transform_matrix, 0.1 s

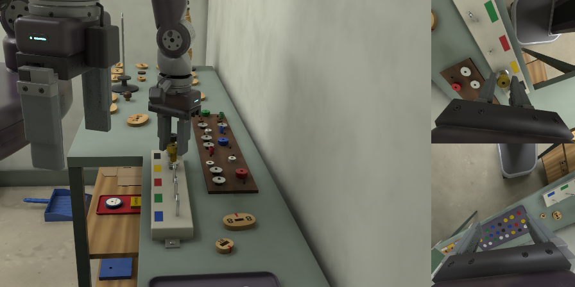R 353 -216 264, 0 0 -100, 0 100 0, 94. L 336 204 78, -1 0 -100, -96 27 1, 33. Base. Camera 572 -602 442, -17 91 -39, 98 20 5
right matrix: -1.000 0.000 -0.002 0.353 0.000 1.000 0.000 -0.216 0.002 0.000 -1.000 0.264; gripper: 0.094
left matrix: -0.274 -0.962 -0.009 0.336 -0.962 0.274 -0.002 0.204 0.004 0.008 -1.000 0.078; gripper: 0.033
base: 0.000 0.000 0.000

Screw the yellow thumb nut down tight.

right matrix: -1.000 0.000 -0.003 0.353 0.000 1.000 0.001 -0.216 0.003 0.001 -1.000 0.264
left matrix: 0.227 -0.974 -0.003 0.335 -0.974 -0.227 -0.003 0.204 0.003 0.004 -1.000 0.078
